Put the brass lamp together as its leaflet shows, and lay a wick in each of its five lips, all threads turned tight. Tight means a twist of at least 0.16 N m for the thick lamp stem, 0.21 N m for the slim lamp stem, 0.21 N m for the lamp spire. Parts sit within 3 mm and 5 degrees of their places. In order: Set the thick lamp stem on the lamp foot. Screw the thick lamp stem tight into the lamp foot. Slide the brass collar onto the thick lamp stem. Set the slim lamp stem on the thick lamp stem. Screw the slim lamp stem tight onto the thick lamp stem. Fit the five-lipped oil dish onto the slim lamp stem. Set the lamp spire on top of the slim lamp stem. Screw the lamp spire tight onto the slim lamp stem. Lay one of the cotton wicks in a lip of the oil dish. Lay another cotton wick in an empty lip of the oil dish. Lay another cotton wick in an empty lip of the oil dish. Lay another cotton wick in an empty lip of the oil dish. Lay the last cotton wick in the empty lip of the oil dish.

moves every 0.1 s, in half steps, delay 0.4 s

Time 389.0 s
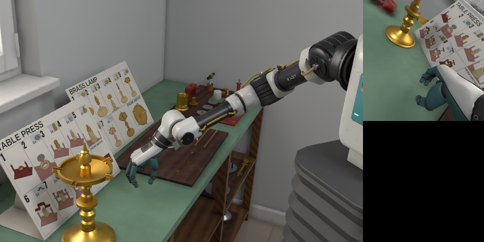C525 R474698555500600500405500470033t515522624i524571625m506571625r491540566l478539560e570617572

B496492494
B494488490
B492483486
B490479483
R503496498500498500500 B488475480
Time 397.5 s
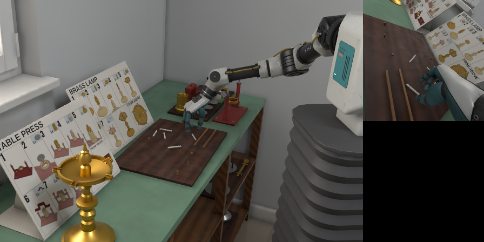C525 R518697662500600500408500462032t515517627i523581629m505546608r490540566l479539560e607616645

hold
hold
R511494508499506498500t501502500i500496501
R522494519496512497500t501511502i500482499
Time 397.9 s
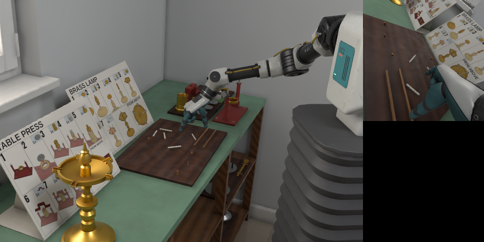C525 R518697662500600500408500462070t515489623i516605624m505543578r490540566l479539560e607616645

R536492530494518497500t500515501i500483497
R543494535493522495500t500514498i500485492
R545492539493522495500t500511493i501487484
R542492538494522497500t500511486i501489487
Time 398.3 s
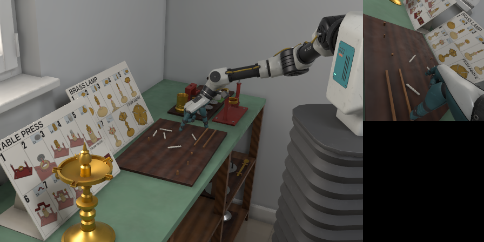C525 R518697662500600500407500462072t515488623i515606624m506544574r490540566l479539560e608615645

R537492532494518497500t500510485i501490491
R529494523495514498500t501512488i501491498
R516494512497508499500t501512494i501488500
Rt501510498i501488500
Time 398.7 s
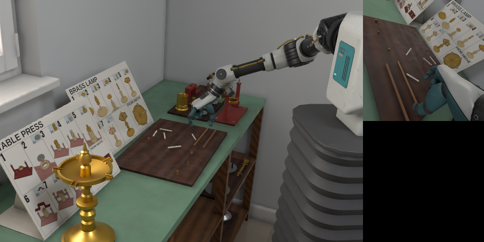C525 R527696670503600494403501478043t515506622i515582616m506544574r490540566l479539560e611607650

Rt501510500i501495500
Rt501507500i501496500
hold
Rt500499499i500497499
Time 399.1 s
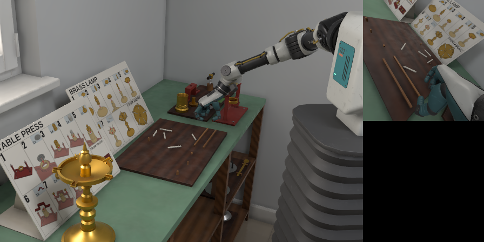C525 R533695676503599490401502488022t516519607i517569608m506544574r490540566l479539560e613601653

Rt500502497i501492496m500500498r500501498l500500498
Rt500503500i500499500m500500501r501500500l500500499 B501500500
Ri500501501m500500501l500500501 B507503500
Rt501502500i500500501m500500501r500500501l500500501 B517506500
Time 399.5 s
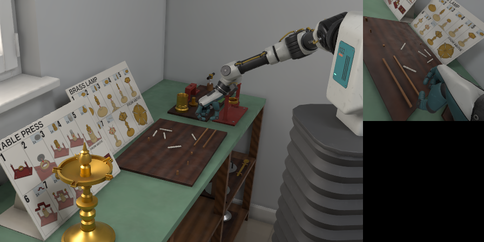C525 R533695676503599490401502488008t517530607i518562608m506544574r490540566l479539560e613601653

Rt500501500i499502500 B526509499
B533512499
B540515499
B544516499
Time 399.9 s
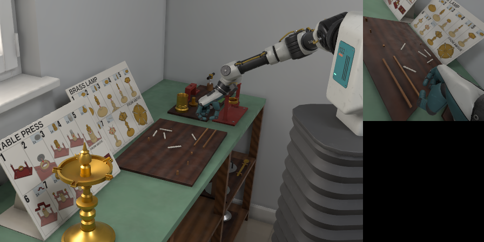C525 R532695676503599490401501488005t517532606i518559607m506543574r490540566l479539559e612601652

B547516499
B547516499
B543515499
B539514500
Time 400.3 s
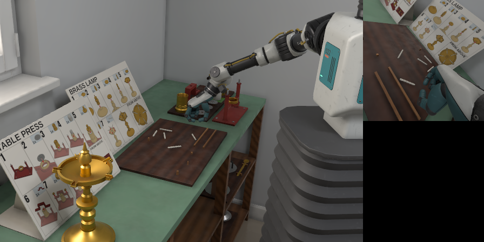C525 R519695669503599490401502488004t518533606i518561607m506544574r490540566l478539560e599601646

B532512500
B525509499
B517506499
hold
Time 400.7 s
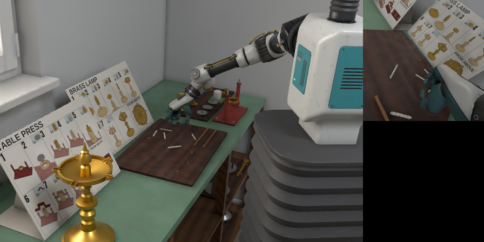C525 R500696660503599490401502489004t517533606i518561607m506544574r490540566l478539560e580601637

hold
hold
hold
hold
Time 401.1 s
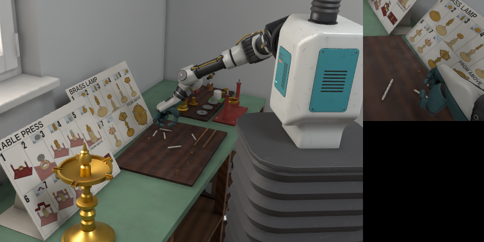C525 R489696655503599490401502489005t517533606i518561607m506544574r490540566l478539560e569601631

hold
hold
hold
hold
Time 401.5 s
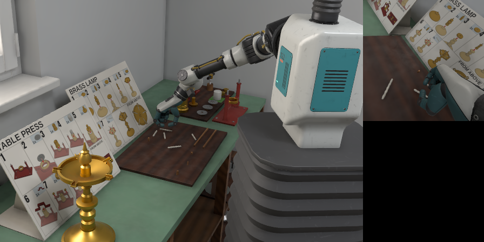C525 R490696655503599490401502489005t517533606i518561607m506544574r490540566l478539560e569601631

hold
R501514497
R501530497
R500534496
